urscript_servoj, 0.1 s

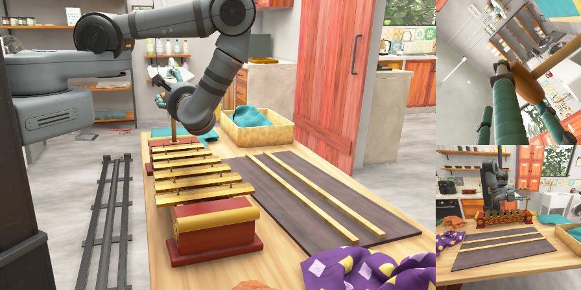R joints 36 32 73 136 37 98 -147, 465 -61 271, 68 73 6, 4 4 -100, 86. Torso joints 846. Base. Camera -376 -694 440, 83 46 -32, 49 -87 0
servoj([0.6264, 0.5505, 1.2758, 2.3798, 0.6428, 1.7034, -2.5595])
rq_move(83)
set_torso([0.846])
set_base([0.000, 0.000, 0.0000])

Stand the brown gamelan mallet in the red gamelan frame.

servoj([0.6212, 0.5592, 1.2757, 2.3891, 0.6519, 1.6982, -2.5753])
rq_move(109)
